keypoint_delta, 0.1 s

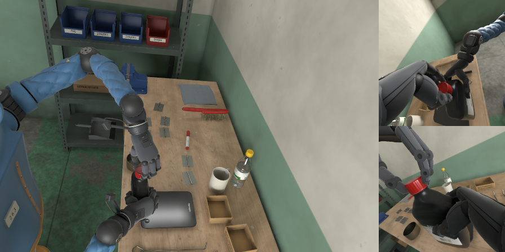R -33 844 609, -19 47 86, 98 -1 22, 50, tips 15 13 123, 27 80 125, 6 80 125, -16 80 121. L -37 736 619, -1 100 1, -64 -1 77, 29, tips 23 -23 123, 26 -69 125, 6 -69 124, -14 -63 121. Camera 1028, 11 64 76, 99 -17 0

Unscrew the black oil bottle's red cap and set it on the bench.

R486500499540499515513501494t507545485i498473494m500485496r501494499 L500499498503500479498500519t504459482i498527490m500514495r500500500
